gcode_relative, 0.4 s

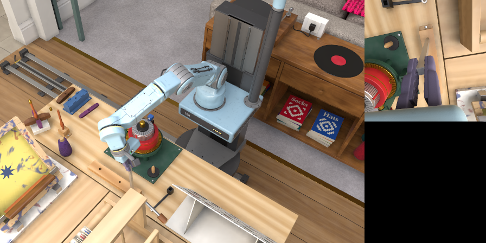R 709 39 217, -1 31 -95, 100 3 0, 9. Base. Camera 1235 607 1423, -53 -35 -77, -58 81 4

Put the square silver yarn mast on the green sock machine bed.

G91 G1 X-2.8 Y-3.5 Z35.1 A0.0 B0.0 C0.0 S0.0
